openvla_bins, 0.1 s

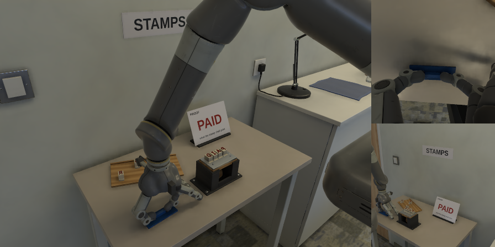R -73 262 758, -2 88 47, 77 -29 57, 31, tips 0 -30 158, 30 125 156, 0 25 160, -30 125 156. Base. Camera 599, 2 -88 -47

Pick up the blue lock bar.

128 128 128 128 128 128 46 128 130 128 128 125 130 128 125 127 128 125 131 128 128 128
